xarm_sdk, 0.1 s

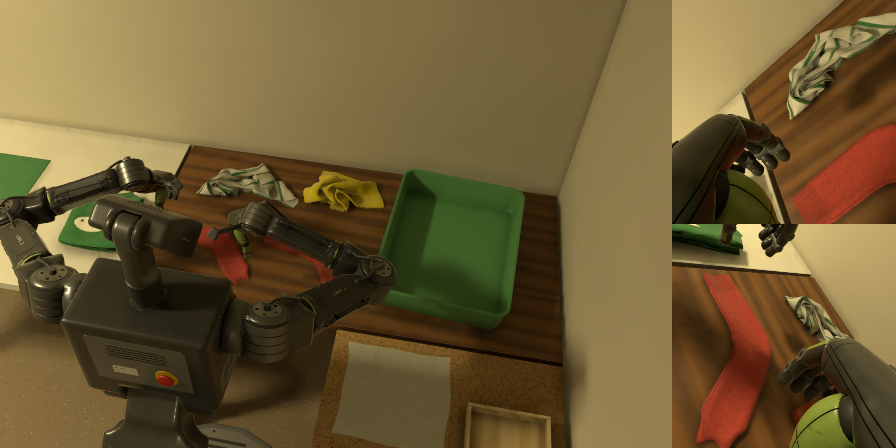R 424 -40 908, 4 3 -100, 81 59 5, 61, tips 15 9 124, 21 84 126, 4 85 125, -12 85 122, -27 89 109. L 503 185 919, -1 0 -100, -100 3 1, 61, tips 15 -9 124, 21 -84 126, 4 -85 125, -12 -85 122, -27 -89 109. Base. Camera -714 -483 2248, 68 12 -72, 19 -98 2
right.set_servo_cartesian([423.8, -39.9, 907.8, 177.4, 0.0, 126.1])
right.set_gripper_position(539)
right.move_thumb(15.1, 8.8, 124.4)
right.move_index(21.0, 84.4, 125.6)
right.move_middle(4.0, 85.0, 125.4)
right.move_ring(-12.5, 85.2, 121.7)
right.move_little(-27.3, 89.3, 109.0)
left.set_servo_cartesian([503.1, 184.8, 919.1, 179.6, 0.0, -92.0])
left.set_gripper_position(541)
left.move_thumb(15.2, -8.5, 124.5)
left.move_index(20.9, -84.4, 125.6)
left.move_middle(4.1, -84.9, 125.4)
left.move_ring(-12.4, -85.2, 121.6)
left.move_little(-27.3, -89.3, 109.0)
base.move(0.0, 0.0, 0.0)

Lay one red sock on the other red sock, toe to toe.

right.set_servo_cartesian([423.1, -25.6, 875.7, 176.7, -0.1, 128.8])
right.set_gripper_position(507)
right.move_thumb(15.1, 14.3, 124.0)
right.move_index(21.0, 81.5, 125.1)
right.move_middle(4.0, 82.6, 124.9)
right.move_ring(-12.5, 80.4, 121.7)
right.move_little(-27.3, 81.8, 109.4)
left.set_servo_cartesian([506.6, 205.2, 876.2, 179.6, 0.0, -93.2])
left.set_gripper_position(370)
left.move_thumb(15.2, -19.0, 124.5)
left.move_index(20.9, -73.0, 125.6)
left.move_middle(4.1, -73.0, 125.4)
left.move_ring(-12.4, -73.3, 121.7)
left.move_little(-27.4, -77.4, 109.4)
base.move(-0.1, 0.1, 0.0)
